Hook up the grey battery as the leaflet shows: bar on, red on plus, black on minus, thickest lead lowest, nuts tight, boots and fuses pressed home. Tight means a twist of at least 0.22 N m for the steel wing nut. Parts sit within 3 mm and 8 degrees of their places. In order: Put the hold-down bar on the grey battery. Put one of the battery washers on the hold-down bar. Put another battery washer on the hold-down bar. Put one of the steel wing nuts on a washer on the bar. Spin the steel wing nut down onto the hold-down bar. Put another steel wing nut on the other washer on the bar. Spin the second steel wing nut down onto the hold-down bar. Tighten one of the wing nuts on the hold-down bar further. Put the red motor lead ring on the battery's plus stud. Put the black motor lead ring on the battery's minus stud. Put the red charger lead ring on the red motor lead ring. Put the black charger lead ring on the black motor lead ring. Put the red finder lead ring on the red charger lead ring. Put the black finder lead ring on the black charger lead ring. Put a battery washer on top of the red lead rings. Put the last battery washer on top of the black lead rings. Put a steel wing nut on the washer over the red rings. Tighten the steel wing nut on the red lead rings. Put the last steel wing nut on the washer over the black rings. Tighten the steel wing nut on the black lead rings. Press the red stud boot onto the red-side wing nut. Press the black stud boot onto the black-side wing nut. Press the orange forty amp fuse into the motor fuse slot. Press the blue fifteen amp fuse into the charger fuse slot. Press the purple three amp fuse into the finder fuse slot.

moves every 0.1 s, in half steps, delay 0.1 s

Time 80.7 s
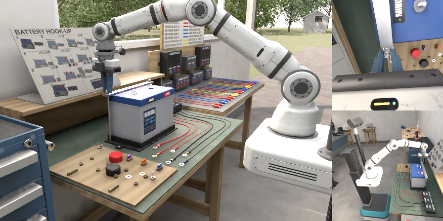C516 R437562527500600500570500429015e524486500

R498500500500602502500
R500500500500470500500
hold
hold
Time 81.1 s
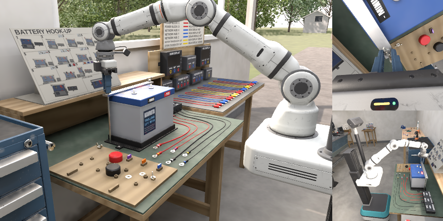C516 R437562526500600500564500423015e524486500

hold
hold
R502500502500498500513
hold
hold
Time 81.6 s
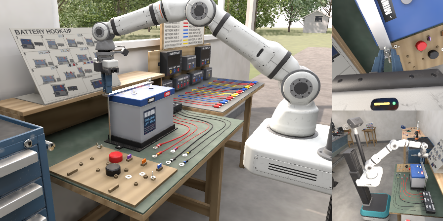C516 R437562527500600500566500425023e524486500

hold
hold
hold
R500478498
R502460498
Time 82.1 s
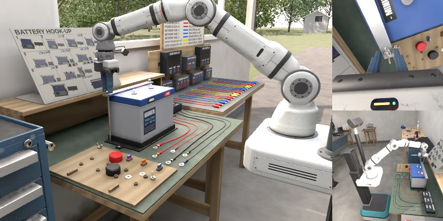C516 R437562527500600500566500425028e524486500

R512456496500492500500
R526466495500480500492
R552478490502452502500
R577490482504424502500
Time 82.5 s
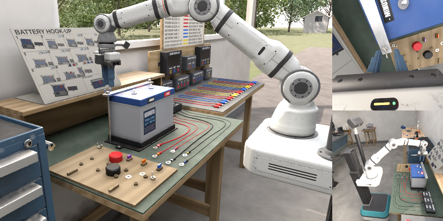C516 R439554526500600500571500430026e527481499

R597500477504406502500
R603506475506400502500
R607508477506398502500
R607510477508396500500
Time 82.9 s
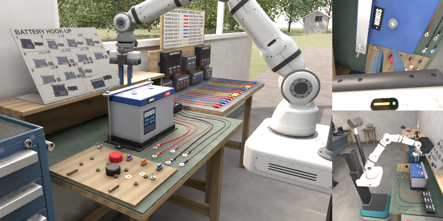C516 R458554522496600503599504488020e544464494

R599516479508396500500
R591524481508398498500
R579534484510398498500
R566542486512398498500
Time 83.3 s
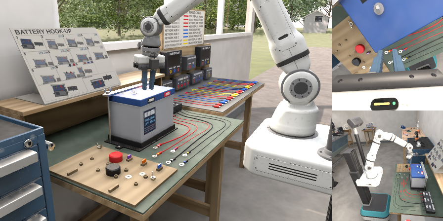C516 R482559517492600505573502568020e563452489

R554552490512398498500
R542562493514398496500
R530574497516398496500
R518584499516398496500
